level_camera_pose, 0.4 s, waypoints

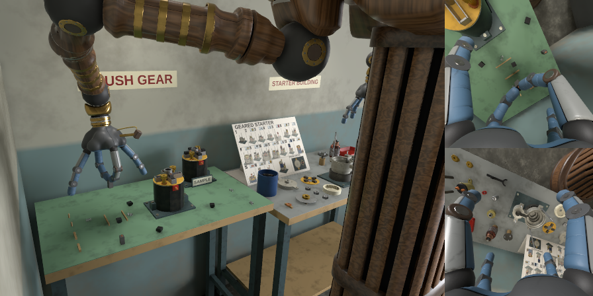R 701 313 1468, 0 100 0, -99 0 -16, 195, tips 0 -110 179, 109 0 179, 0 109 179, -109 0 179. L -349 419 918, 12 98 -13, 70 -18 -69, 6, tips 0 13 163, 121 0 175, 0 -12 163, -121 0 174. Base. Camera 1373, 1 31 95, 100 -3 0
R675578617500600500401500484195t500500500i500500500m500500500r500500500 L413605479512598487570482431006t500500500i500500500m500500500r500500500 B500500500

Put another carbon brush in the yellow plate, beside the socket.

L432594494512598485559481422000t500497498m500506495
